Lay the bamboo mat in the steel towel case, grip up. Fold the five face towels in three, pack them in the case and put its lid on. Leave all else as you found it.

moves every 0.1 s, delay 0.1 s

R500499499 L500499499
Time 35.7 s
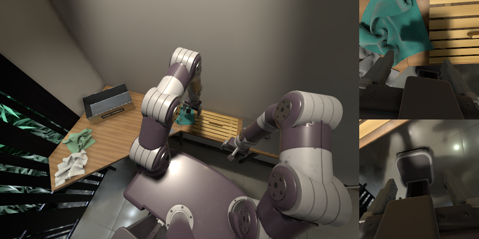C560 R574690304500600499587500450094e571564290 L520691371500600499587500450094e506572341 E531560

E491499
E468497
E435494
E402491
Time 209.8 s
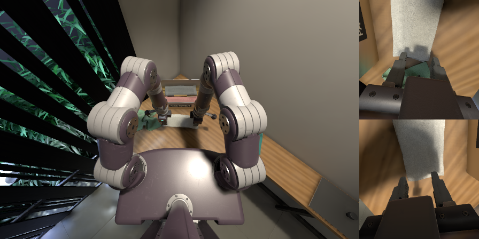C563 R527700344497599510505490599047e532574328 L478700347503599510495511401047e472575323 E500563

R499510488503500501500 L500510489503500499500e502508504
R500506493 L500506493
R500501497
hold
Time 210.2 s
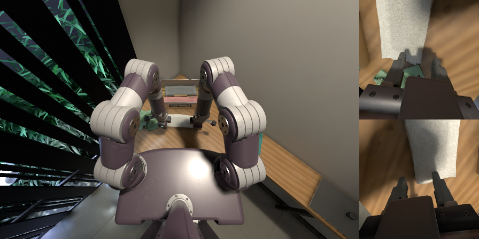C563 R527704339496599514505486599050e531578327 L478704342504599514495515401050e474578324 E500563

hold
R499505503500500500503 L500505504500500500503
R499511507500500500505 L500511508500500500505
R499513507 L500513507
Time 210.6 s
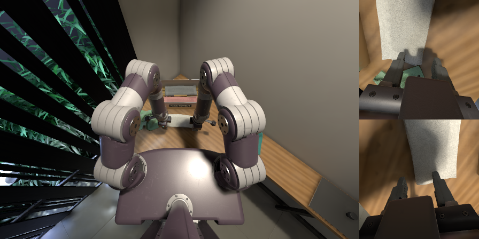C563 R527706340496599514505486599055e531579328 L478706343504599514495514401055e474579325 E500563

R499512504 L500512504
R500512501 L500511501
R500512499 L500511499
R500509498 L500509498
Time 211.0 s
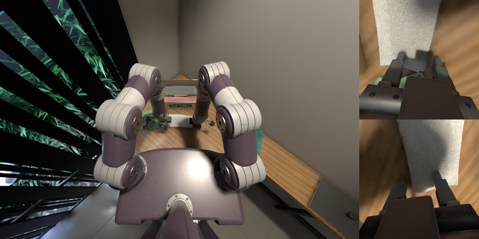C563 R527712342496599514505486599055e530584330 L478712345504599514495514401055e474585327 E500563

R500506499 L500507498
R500503498 L500503497
R500501496 L500501496
R499500494 L500500494
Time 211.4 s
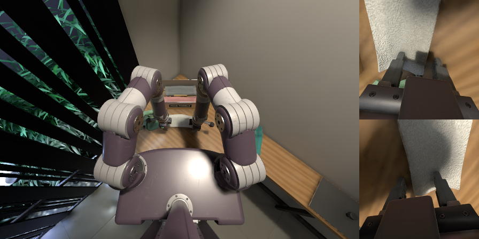C563 R527714341496599514506486599055e530587331 L478714344504599514495515401055e474588328 E500563

R499500492 L500500493
R499500491 L499499492
R500500490 L499499490
R500500489 L499500489
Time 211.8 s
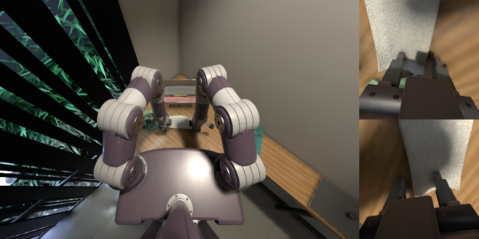C563 R526714339496599514505486599055e529588330 L478714342504599514495515401055e474588328 E500563

R499499489 L499500489
R499499493
R500500497 L500499497
hold
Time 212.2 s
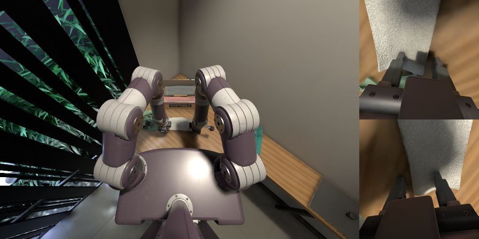C563 R526714336496599514505486599055e528587330 L478714339504599515495515401055e475587327 E500563

R500500499
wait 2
R500495499499500500500 L500495499499500500497
R500489500498500500496 L500490500
R500484501498500500500 L500484502498500501496
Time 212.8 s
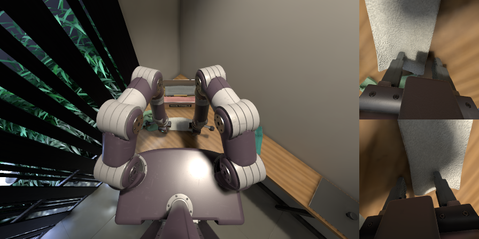C563 R526714335496599514505486599055e528587329 L478713338504599514495514401054e475587327 E500563

R500482503497500499496 L501482503497500501495
R501485507495500499500 L501485506495500501500
R501488510494500498500 L500489509494500502500
R501491514494500498500e502495500 L500491514493500503500e500495507
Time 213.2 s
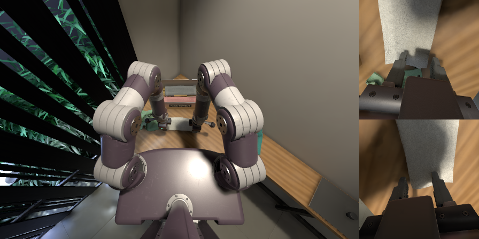C563 R526707337497600509505491599048e529580328 L478707340503599510495510401047e474581326 E500563

R501493517493500498495e503497505 L501492517493500502495e501497505
R501494519493500498500e503500504 L501494519493500502500e499502509
R501496519493500498500e503504508 L501496520493500502500e499502505
R501498518493500498500e502503505 L501499518493500502500e499510510
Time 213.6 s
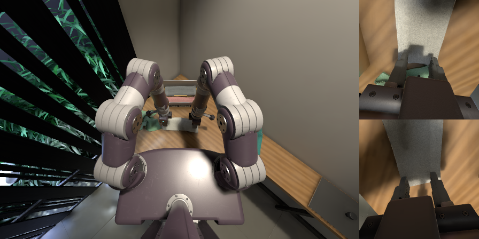C563 R527705344500600499505501600043e531579329 L478705347500600499495499400042e473580328 E500563

R501501517492500498496e503512509 L501501517493500502496
R501504517492500498500e502516511 L501504516492500502500
R501507516493500498500 L501506516493500502500
R501507513494500499500 L500507513494500501500
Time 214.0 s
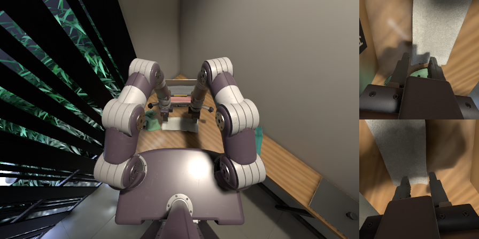C563 R527705352503599488505512599039e532583333 L478705355497599488495488401038e473584332 E500563

R500505508496500499500 L500505509496500501500
R500502503 L500502504
R500500500 L500500500
R500499500500500500500 L500500498500500500500
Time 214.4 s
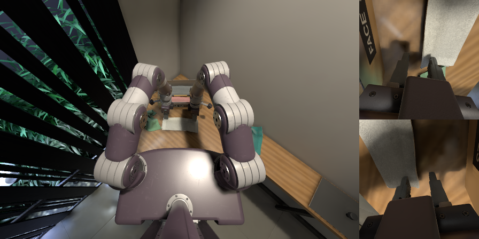C564 R527707355505598481505518598039e532588335 L478707359496598481495481402038e473590334 E500563

hold
hold
hold
hold
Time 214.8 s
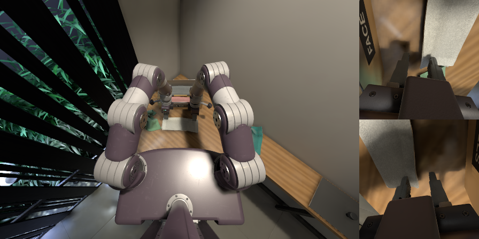C563 R527707356505598481505519598039e532589336 L478707359496598481495481402038e473591335 E500563

R500501498 L500501499
R500503499501500500500 L500503499501500500500
R501506499502500500500 L500505499502500500500
R501508499502500501500 L500507499
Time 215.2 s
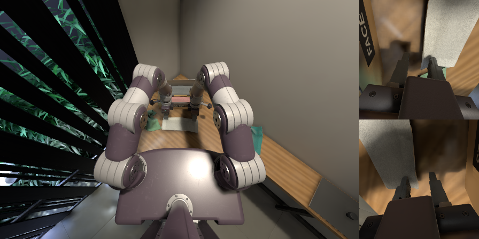C563 R527708356505598482505518598039e532589336 L478708359496598482495482402038e473591335 E500563

R501508498502500501500 L499508498502500499500
R501508499 L499508499502500499500
R501508499502500500500 L499508498502500500500
R501508499 L500508498502500500500
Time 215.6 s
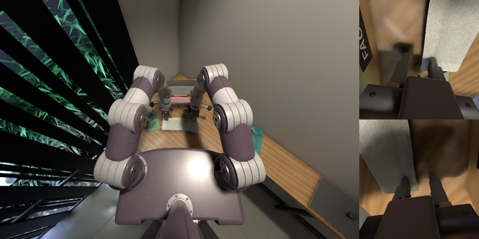C563 R527712356504599484505516599039e532592336 L478712359497599484495484401038e473593335 E500563

R501507498502500500500 L500507498
R500505499 L500505499501500499500
L500504498
hold
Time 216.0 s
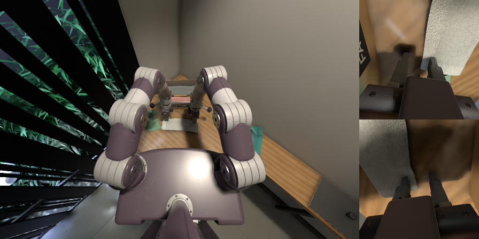C563 R528715356504599486505514599039e532594337 L478714359497599486495486401038e473595336 E500563

hold
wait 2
R500500499501500500480 L499500499501500500481
R500500498501500500461 L499500498501500500462
hold
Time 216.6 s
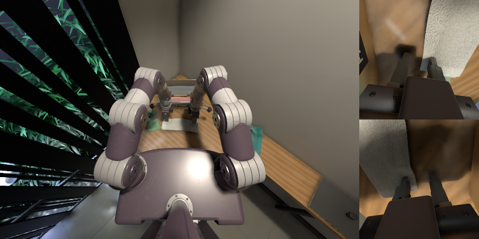C563 R528715356504599486505514599037e532594337 L478715358497599486495486401024e473596335 E500563

R500501499 L500499498500500500500
R500501498
hold
hold
L500490499500500500513
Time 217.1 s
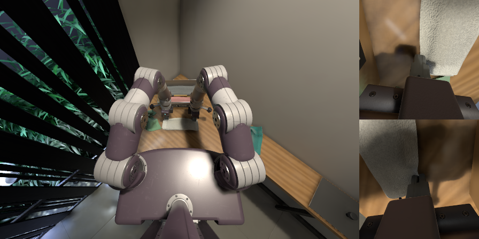C563 R528715355504599487505513599002e532593337 L478715358497599487495486401000e473595335 E500563

L500482499500500500525
L500484499
L500491498500500500512
L501495497501500500500
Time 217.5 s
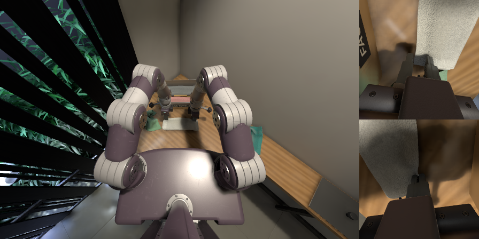C563 R528715355504599487505513599002e532593337 L478710358497599487495487401025e473591334 E500563

L501497496501500500506
L500499496501500500500
L500501497
L500504499
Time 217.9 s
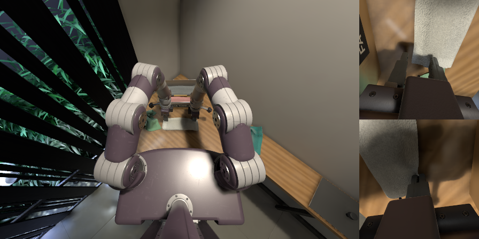C563 R528715355504599487505513599002e532593337 L478709357497599488495488401042e473589334 E500563

L500508500
L500512500
L500514499
L500509499
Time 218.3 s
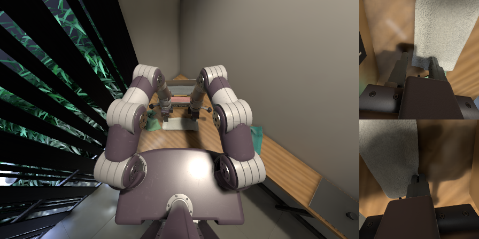C563 R528715355504599487505513599002e532593337 L478712357497599488495488401042e473592334 E500563

hold
L500501499
hold
hold
hold
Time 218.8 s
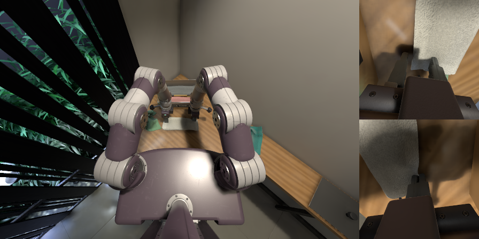C563 R528715355504599487505513599002e532593337 L478715357497599488495488401042e473594335 E500563

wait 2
L500500496501500500485
L499500494501500500471
L499500492
L499500493500500500493
L499500492500500500493
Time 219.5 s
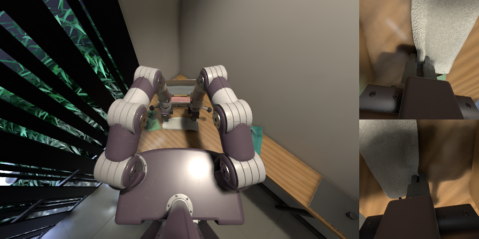C563 R527715356504599487505513599002e532593337 L478714355497599488495488401014e473593335 E500563

L499500492
hold
hold
hold
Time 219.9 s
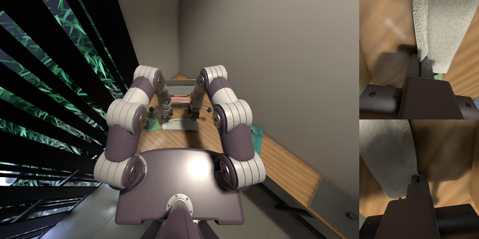C563 R528715355504599487505513599002e532593337 L478714353497599488495488401007e474592334 E500563

R500498498 L500498497
R500495497501500501500 L500494497501500500500
R500491496502500501500 L499491495
R500488495503500500500 L499489494502500499500
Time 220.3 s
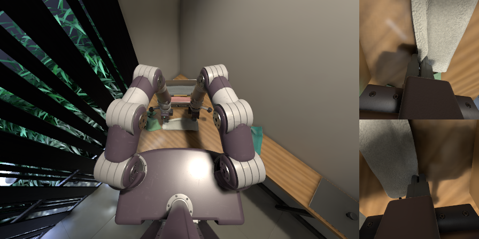C563 R528713355503599488505512599002e532592336 L478713352497599489495489401007e474591333 E500563

R500487494503500500500 L499489493502500499500
R500489493503500501500 L499491492502500500500
R500491491502500501500 L499493490502500500500
R500492489502500501500 L499495487502500499500
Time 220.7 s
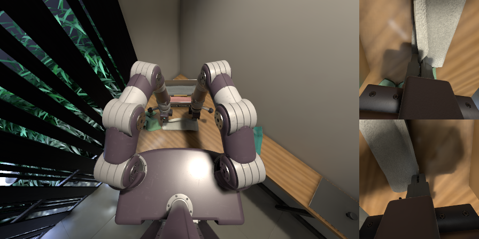C563 R528709353502600492505508600002e532586334 L478709349498600492495492400007e474586332 E500563

R499493488503500500500 L499496486503500499500
R499495487503500500500 L498497486503500499500
R500498491503500501500 L499499491503500499500
R500501497502500501500 L500501496
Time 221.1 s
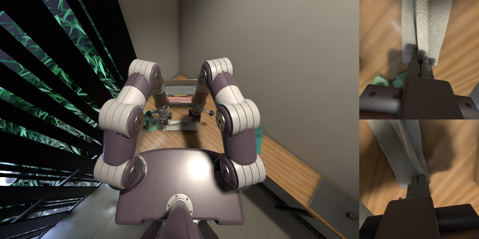C563 R528707348501600496505504600002e532582332 L477707344499600496495496400007e474583329 E500563

R501506503502500500500 L500505500502500500500
R501510506502500500500 L500508502502500500500
R500510506502500501500 L500508502502500499500
R500508505 L500506502
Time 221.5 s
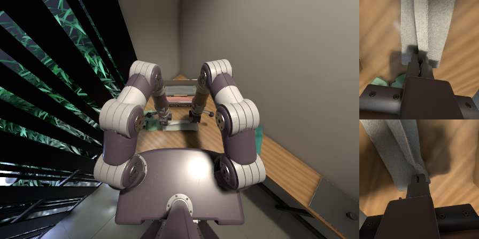C563 R528710349500600499505501600002e532584332 L477710345500600499495499400007e474584330 E500563

R500504503501500500500 L500503501501500500500
hold
hold
hold
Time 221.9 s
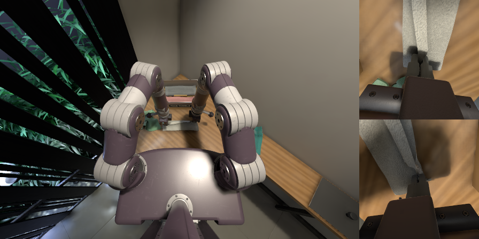C563 R528711351500600500505500600002e532586333 L477711345500600500495500400007e474585330 E500563

R500499495
R500499492 L500499499
hold
R500499497
hold
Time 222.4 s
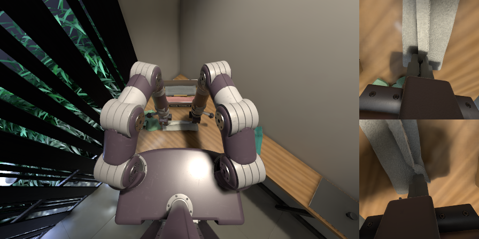C563 R528711349500600500505500600000e532586333 L478711345500600500495500400007e474585330 E500563

hold
hold
R500499499500500500524 L500500499500500500520
hold
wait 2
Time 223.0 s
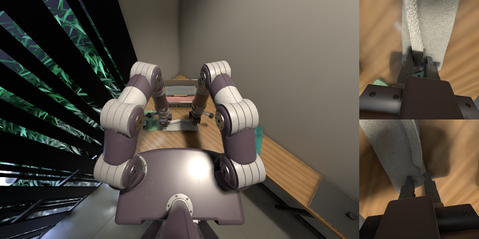C563 R528711349500600500505500600024e532586333 L478711345500600500495499400027e474585330 E500563

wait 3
R500494499 L500494500
R500488499501500500505 L500488501501500500503
R500483499 L500482501
R499481498500500500508 L500480499500500500507
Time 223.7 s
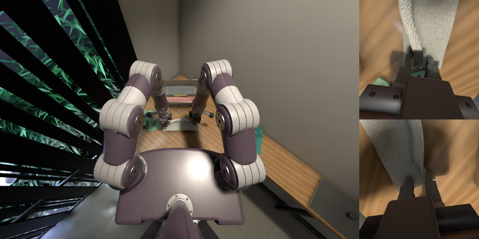C563 R528709348500600500505500600029e532583332 L478709345500600500495500400030e474583329 E500563

R499482496501500500500 L500482496501500499500
R499485493503500501510 L500486492503500499510
R499490485505500502500 L500490486505500499500
R498494479506500502505 L500494480506500498505
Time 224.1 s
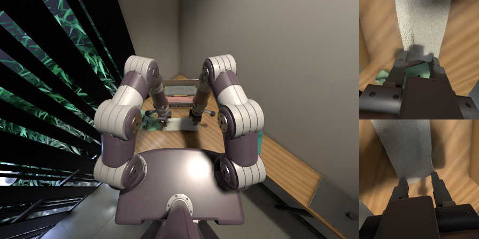C563 R527702347499600502505498600047e533577329 L478702344501600502495502400047e473577326 E500563

R498501477506500502500 L500501480507500498500
R498506480506500502503 L500506483506500498503
R498509485505500501500 L500509487504500498500
R498509489503500501500 L501509491503500499500
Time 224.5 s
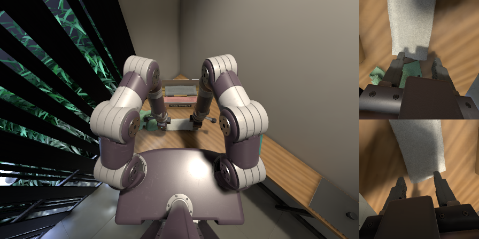C563 R527702339496599511505489599055e531575327 L478702337503599511495512401055e474575324 E500563

R499506493 L500506494
hold
hold
L500499499
